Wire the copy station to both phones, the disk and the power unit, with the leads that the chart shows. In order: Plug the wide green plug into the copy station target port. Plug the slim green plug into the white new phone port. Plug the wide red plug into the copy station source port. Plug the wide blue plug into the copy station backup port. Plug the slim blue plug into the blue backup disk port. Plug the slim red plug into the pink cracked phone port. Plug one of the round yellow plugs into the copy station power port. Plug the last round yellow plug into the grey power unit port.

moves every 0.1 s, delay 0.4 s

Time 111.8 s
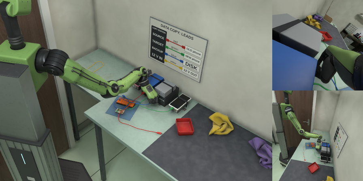C540 R532819597502600506563503422000t515539606i519551608m507545562r490544555e470757557

Rt504508496i502491494m500499503r500499503
Rt503505498i501494496m500499504r500499503
hold
Rt503504498m500500504r500499503
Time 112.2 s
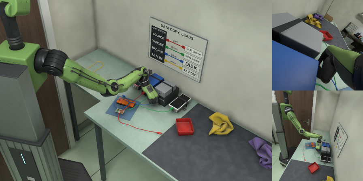C540 R532819597501600507562504422000t514539606i519551609m506545563r490543557e470757558

R503499502
R503500502m500500503r500499502
R500500500499500500500
R497499496499500499500r500500501
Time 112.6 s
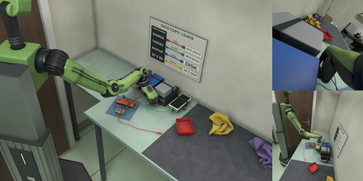C540 R532820597502600506563504422000t515539606i519552609m506543567r490542560e470757557

R495499494498500499500
R494500492498500499500
R493500493498500499500t502506497i501493496
R493500492499500498500t502507496m500500499r500500499
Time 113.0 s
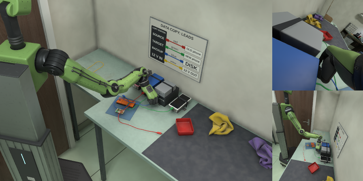C540 R532819597502600505563503422000t515538606i519552609m506543570r490541562e469758556

R493500493499500498500t502508496i502492495m500501498r500500498
R494500493499500499500i502491494m500500497r500500497
R496500496499500500500t502509496m500500497
Rt502509495i502490494m500500497r500501498
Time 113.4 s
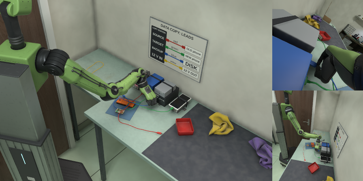C540 R529820594504600503563500422000t516538606i519552609m506543570r490541562e469760552

R499500500t502510495i502490493r500501498
hold
Rt502511494i502489492m500501498r500501498
hold
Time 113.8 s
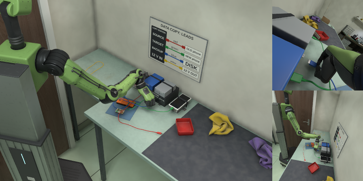C540 R528820592505600502563498422000t516538607i519552609m507544566r490541559e468761549

hold
hold
R501498501499498501500
R502496503499497502500
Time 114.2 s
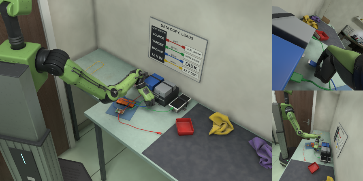C540 R528820592505600502563498422000t516538607i519551609m507545564r490543557e468761549

R503495504498496503500
R503496504498496503500
R503497504499497503500
R504498504
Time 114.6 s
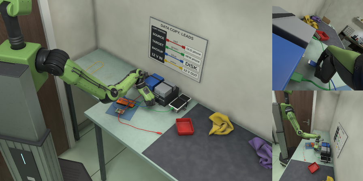C540 R528819592504600501564498423000t516538607i519551609m507545564r490543557e469760550

R504499505501500501500
R504500505
R504500505501500501500
R504499504
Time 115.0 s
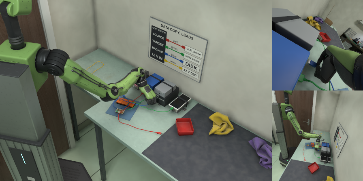C540 R529818594500600499567499426000t516538607i519551609m507545564r490543557e469759553

R503500504501500501500
R503500504
R503500504501500500500
Rt503511494m500500499r500501499
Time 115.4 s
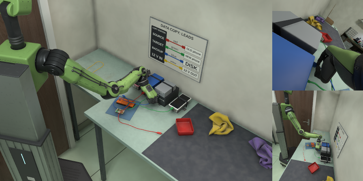C540 R531818596499600501567501426000t516538607i519551609m507545564r490543557e470758555

Rt503514492i503487490
Rt503516491i503485489r500500499
Rt504518489i504483487
Rt505520487i505481485
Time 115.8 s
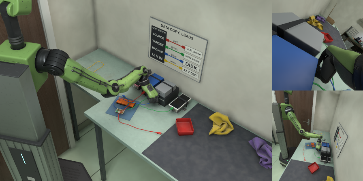C540 R532818597498600502567503426000t516538607i519552609m507545563r490543557e470757557

Rt505521485i505480483
R501500501500500500500t505522485
hold
hold
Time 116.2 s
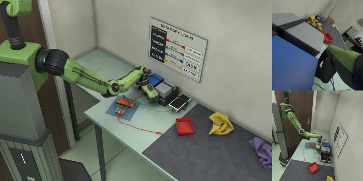C540 R532818597498600502567503426000t516538607i519552609m507545563r490543556e470757557

hold
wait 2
R502499502
R503499503
R504500504501500501500
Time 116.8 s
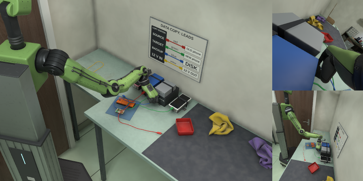C540 R532818597498600502567503426000t516539607i519552609m507545563r490543556e470757557

R505500506
R506499508502499501500
R506499508
R507499509502499501500
R506499508502500501500
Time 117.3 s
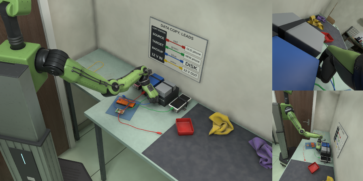C540 R532818597497600502567504426000t515539606i519552609m507545563r490543556e470756559

hold
hold
hold
R502503502500500500500
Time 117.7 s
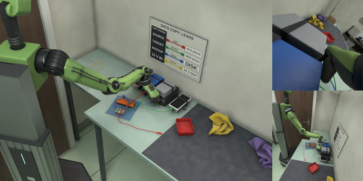C540 R533818598495600503567506426000t514539606i519552609m507545563r490543556e471755561

hold
hold
Rt506519488i505481485
R503500503
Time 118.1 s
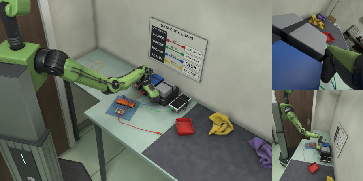C540 R533818598496600504567506426000t514539606i519552609m507545563r490543556e470755561

R501502501500500500500t506519487i505480484
hold
Ri505481485
Rt505518489i504482486m500500501r500500501
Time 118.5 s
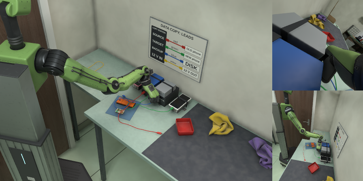C540 R533819598496600504567506426000t515539606i519552609m507545563r490543556e470755561

Rt505518488
Rt505515490i504485488m500500502r500499502
Rt504506496i502495494m500500502r500498505
Rt503496499i499507498m500499506r500500506
Rt502493501i498510500m500499509r500499506
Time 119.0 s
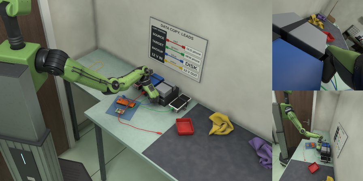C540 R533819598496600504566505425000t515539606i519552609m507545563r490543556e470755560

Rt502492502i497511501m500499508r500499505
R502500501t503492502m500500505r500498504
Ri500502500
Ri500499500
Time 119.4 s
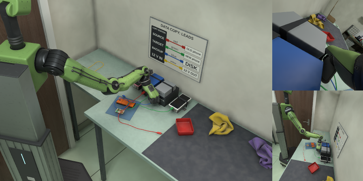C540 R533819598496600504566505425000t516537605i519557607m507544569r490542562e470755560

Rt505497502
Rt505497501
Rt505498501
Rt505498501
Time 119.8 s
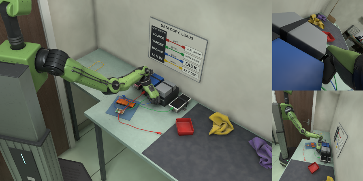C540 R534819598496600504566505425007t515531606i518563608m507544574r490540566e470755560

Rt505499502
R498493502499498499500t506499502
R493481500497497498500t506500501
R480475503496492499500
R463476509496484501500t499502500
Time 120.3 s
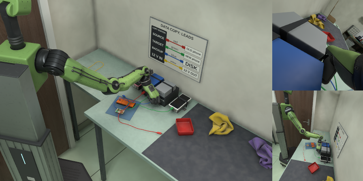C540 R533819598496600504566505425008t516530606i518562608m507544574r490540566e470755560

R450480517497477503500t496502500
R443483523499472505500t496502499
R441485526500470507500t498501499
R442485526500469508500
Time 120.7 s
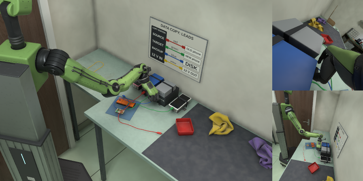C540 R528812600497600500573502431008t522530607i518562608m507544574r490540566e469759553

R446486524500472507500
R453487520501475506500
R467492514501483504500
R484497508500492503500
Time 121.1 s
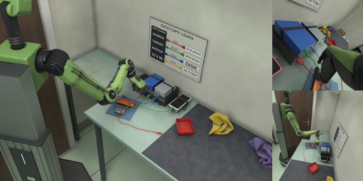C540 R505805608492600496593506465006t518532606i518562608m507544574r490540566e463766548

hold
hold
hold
B500500495
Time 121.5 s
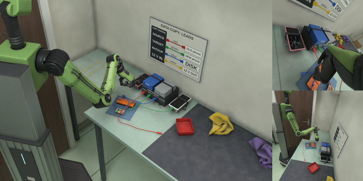C540 R489800614487599494599513494006t518532606i518562608m507544574r490540566e458769548

B500500481
R500500499 B500500462
R501500498 B500500446
B500500437
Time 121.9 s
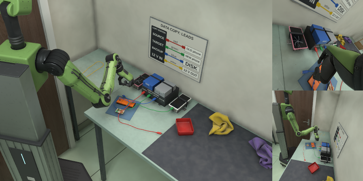C540 R489800615486599493599514494006t518532606i518562608m507544574r490540566e458769549

B500500435
B500500441
R500500500500500500500 B500500454
R500499500 B500500472
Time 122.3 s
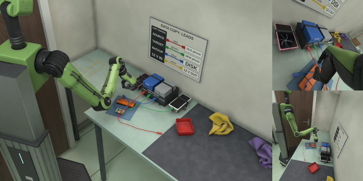C540 R498800600485599495598514483006t518532606i518562608m507544574r490540566e460769536

R500499501
hold
R499500501
hold
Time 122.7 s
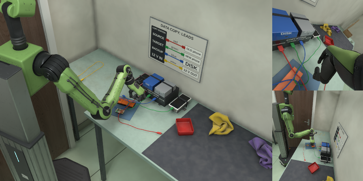C540 R508800579485599497594514468006t518532606i518562608m507544574r490540566e460769523

hold
hold
R496503508500494502500
R491507516499488505500
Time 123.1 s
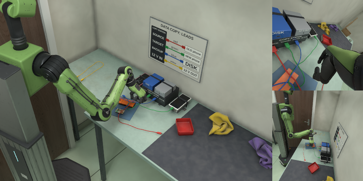C540 R508800578484599498594514467006t518532606i518562608m507544574r490540566e460769523

R487510524499482507500
R485512529499479508500
R482512533498476509500
R480512534498475509500
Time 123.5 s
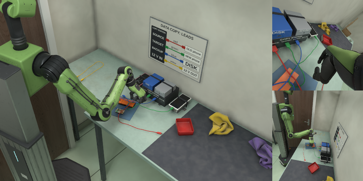C540 R507801580483598496595516473006t518532606i518562608m507544574r490540566e459770525

R480512535498475509500
R480514534498477509500
R482517531498479508500
R485520528498481507500
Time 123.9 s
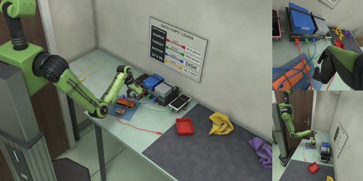C540 R500805591474596487596527502006t518532606i518562608m507544574r490540566e454772535

R488519523498485506500
R491515517499489505500
R494509509500494502500
hold
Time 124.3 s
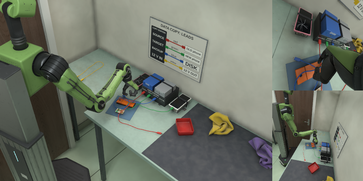C540 R492812604469591474587539531006t518532606i518562608m507544574r490540566e449771547

hold
R500500500500500500500
hold
hold
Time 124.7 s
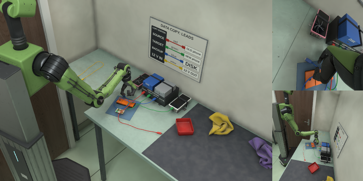C540 R489817610468589468580544542006t518532606i518562608m507544574r490540566e448771551

hold
hold
R500501501501500499500t500502499i501497499m500500499r500500499
R500503503502499499500t499500500i500499500m499500500r500501500
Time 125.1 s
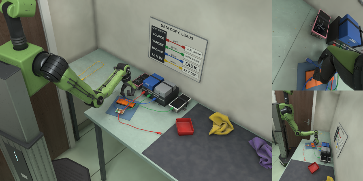C540 R489817610468589468580544542006t518532606i518562608m507544574r490540566e448771552

R500505504502499499500t500502499i500497499r500500499
R500505504502499499500t500500501i500501500m500500501r500500501
R500505503503499499500
R500504503503499498500i500501500
R500504503503499498500
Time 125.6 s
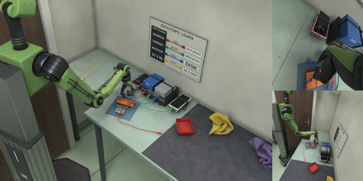C540 R489818610469590469580542543004t517533606i518561608m506543573r490540566e447771551

R499504503
R498505501501500500500
R498506500
R498506498
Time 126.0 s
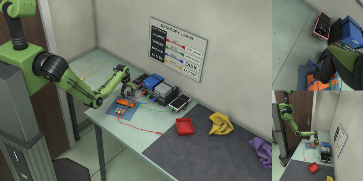C540 R489820612471592472580539546004t518533607i518561608m506543574r490540566e446772550

R498506498
R498505498
R499504499
Ri500500501
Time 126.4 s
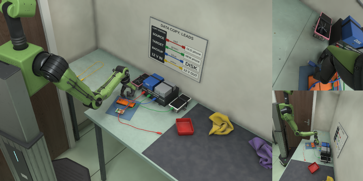C540 R489822612471592473580538546004t518533607i518561608m507543574r490540567e445772550

hold
hold
R498503499t500505500i500496501
R498502499
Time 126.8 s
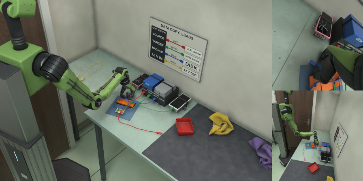C540 R489823612472592474580537547004t518533607i518561607m507543574r490540567e445773549

Ri501495500
R498503499i501495500
Ri501495500
Rt500501500i499500500
Rt501504497i501495497r500500499
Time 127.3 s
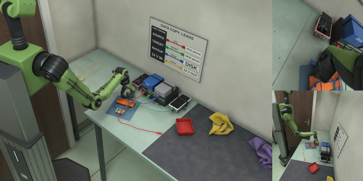C540 R488823612472592474580538547000t518537607i518557608m507543574r490540567e445773549

Rt502514491i503486491m500500497r500500497
Rt503521484i505479484
Rt503522483i505479483m500500497r500500497
Rt504522484i505480485m500500497r500500497
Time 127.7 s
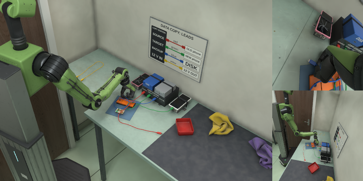C540 R488823612472592474580538547000t518538607i519554608m507543574r490540566e445773549

Rt503519487i504482487m500500497
Rt502517490i503484490m500500497r500500497
Rt502515491i503486491m500500497r500500497
Rt502512493i503488493m500500497r500501498
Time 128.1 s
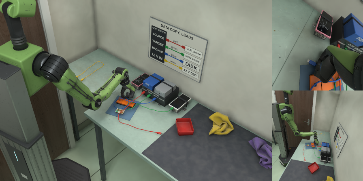C540 R488824612472592474580538547000t518539605i519552606m507544571r490540563e445773549

R500499500t501510495i502491495m500501499
R505487498499503500500t501507497i501494497
R512474496499508499500t501504498i501496498m500500502r500500502
R522470494500514498500t501505497i501495497m500499503
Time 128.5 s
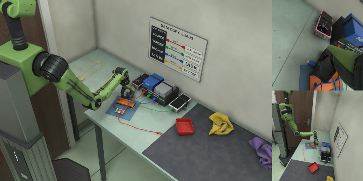C540 R488824612471592474580538547000t518539606i519551607m507544567r490540559e445773549

R528474491500520497500t501506496i501494496r500500502
R529480492501523497500t501507496i501493496
R526485494502524498500
R520492497503524499500
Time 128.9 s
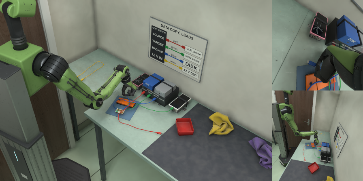C540 R493816610470592476585537537000t517538607i519552608m507544568r490541560e448771549

R516497499503524500500t501508496i502492495
R514500501503524500500
R514500502503524500500t501510495i502491494m500501499
R514499501503524500500r500500499
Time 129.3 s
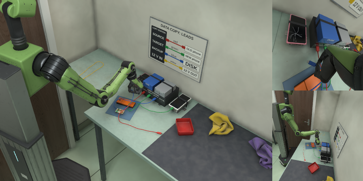C540 R503809609467594490594534508000t517538607i519552608m507543569r490541561e455767550

R514496498503525499500t501511494i502490494
R512492494502525498500i502489493
R509489491502524498500t501512493m500500499
R504487489501521498500i502488492
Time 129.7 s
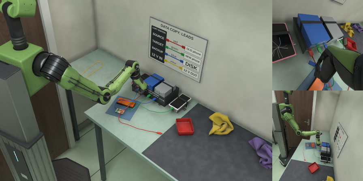C540 R509809610465594506591535477000t517538607i519552608m507544568r490541561e459763553

R499488488501519498500t502513492r500501499
R496490489500516498500
R496493491500512498500t502514491i503487491m500500499
R498496495500506499500
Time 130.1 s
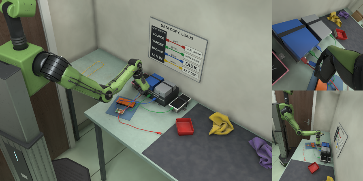C540 R513805607472594520579534449000t518539607i520551608m507544568r490541560e461762552

Rt502515490i503486490r500500499
hold
Rt502517489i503485489m500500499
hold
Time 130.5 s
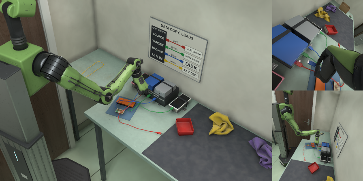C540 R512802604478594525569533436000t517539607i519551608m507544567r490542559e461763549

Rt503518489i504484488r500500499
hold
Rt503519488i504483487m500501499
hold
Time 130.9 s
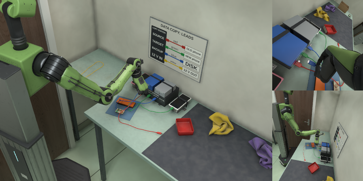C540 R512802604478594525570533436000t518539607i519551608m507544566r490542559e461763549

Rt503520487i504482486m500500498r500501499
B500500501
Rt503521486i504481485 B500500511
B500500528
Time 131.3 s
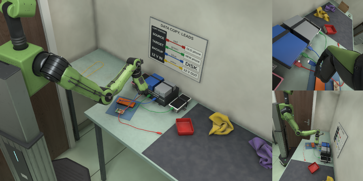C540 R512802604478594525570533436000t517539607i519551608m507545565r490542558e461763549

R499499501t504521485i505480484m500501499r500500499 B500500543
R499499502 B500500548
B500500540
B500500522
hold
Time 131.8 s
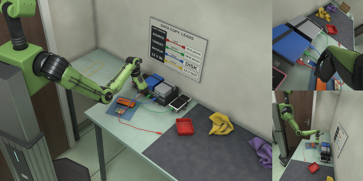C540 R508802611477594524573533440000t518539607i519552608m507544564r490543557e459763556

R501500498500501500500
hold
hold
hold
